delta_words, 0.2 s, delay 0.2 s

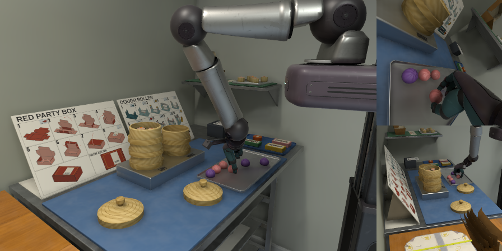R 178 421 946, 25 96 12, -14 -8 99, 19, tips 15 23 124, 15 70 126, 6 43 69, -10 41 61, -21 40 55. Base. Camera 471, 0 26 97, 100 -1 0

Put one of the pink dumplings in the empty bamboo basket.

R left 43 up 83 away 33 tipaway 0 close 15t500504500i500496500m500500500r500500500l500500500
